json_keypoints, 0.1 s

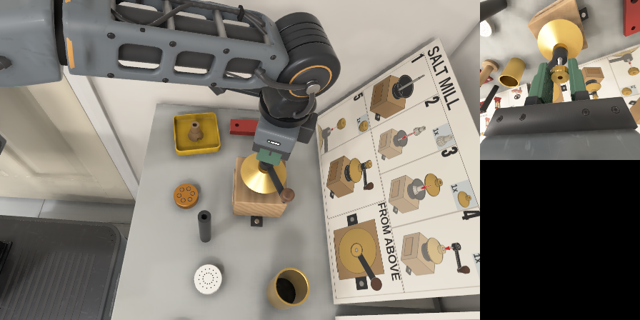R 669 159 950, 0 0 -100, 24 97 0, 25. Camera 596 -111 1380, 5 49 -87, 100 5 8
{"arm": {"points": [668.8, 159.8, 1070.4, 663.5, 137.6, 950.5, 674.3, 181.1, 950.3]}}

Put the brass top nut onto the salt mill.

{"arm": {"points": [668.8, 159.8, 1068.3, 666.5, 149.7, 948.3, 671.4, 169.2, 948.3]}}
